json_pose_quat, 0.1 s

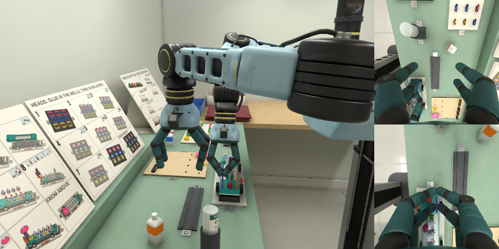R 364 108 109, 1 24 -97, 100 1 1, 0, tips 18 -7 130, 19 7 130, -19 8 131, -19 -8 131. L 453 259 201, 0 0 -100, 100 2 0, 69, tips 19 43 131, 19 -43 131, -19 -43 131, -19 43 131. Base. Camera 345 814 450, 16 -95 -28, -99 -16 -1
{"right": {"position": [0.364, 0.108, 0.109], "rotation": [0.081, -0.698, -0.706, -0.089], "gripper": 0.000, "thumb": [0.018, -0.007, 0.130], "index": [0.019, 0.007, 0.130], "middle": [-0.019, 0.008, 0.131], "ring": [-0.019, -0.008, 0.131]}, "left": {"position": [0.453, 0.259, 0.201], "rotation": [0.001, 0.700, 0.714, -0.001], "gripper": 0.069, "thumb": [0.019, 0.043, 0.131], "index": [0.019, -0.043, 0.131], "middle": [-0.019, -0.043, 0.131], "ring": [-0.019, 0.043, 0.131]}, "base": [0.000, 0.000, 0.000]}

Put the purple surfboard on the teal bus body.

{"right": {"position": [0.363, 0.108, 0.107], "thumb": [0.018, -0.005, 0.130], "index": [0.019, 0.004, 0.129], "middle": [-0.019, 0.004, 0.129], "ring": [-0.019, -0.004, 0.129]}, "left": {"rotation": [0.000, 0.700, 0.714, -0.001], "gripper": 0.070, "index": [0.019, -0.042, 0.131]}}
